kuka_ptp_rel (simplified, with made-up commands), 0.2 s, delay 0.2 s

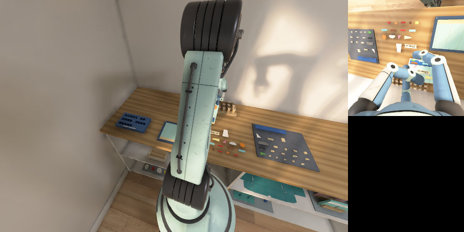R joints 94 21 100 -10 70 -60, -85 -435 276, -24 19 -95, 83 -47 -30, 36, tips 0 29 102, 21 13 147, -21 13 147. Torso joints 314. Base. Head -73 46. Camera -8 133 728, 20 -67 -72, -96 -28 0

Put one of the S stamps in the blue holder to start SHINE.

PTP_REL {A1 -1.45, A2 6.10, A3 -6.45, A4 -3.19, A5 -1.24, A6 20.09}
GRIP(35.6)
